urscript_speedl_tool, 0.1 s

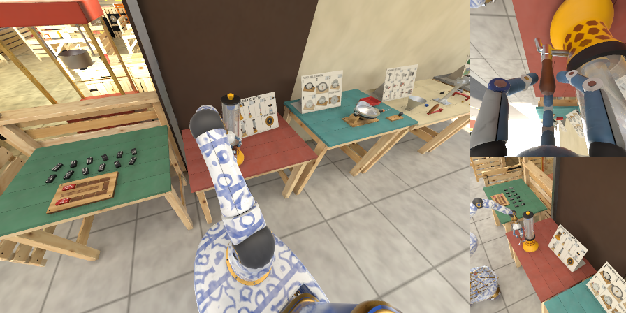R 1 669 674, 41 90 17, 12 -24 96, 36, tips 0 -26 146, 24 11 146, -21 13 146. Base. Camera 873, 0 74 67, 100 0 0

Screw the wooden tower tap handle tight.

speedl(in_tool([0.003, 0.006, 0.002, -0.20, 0.13, -0.46]), a=5)
rq_move(188)
set_thumb([0.000, 0.000, 0.000])
set_index([0.000, 0.000, 0.000])
set_middle([0.000, 0.000, 0.000])
set_base([0.000, 0.000, 0.00])
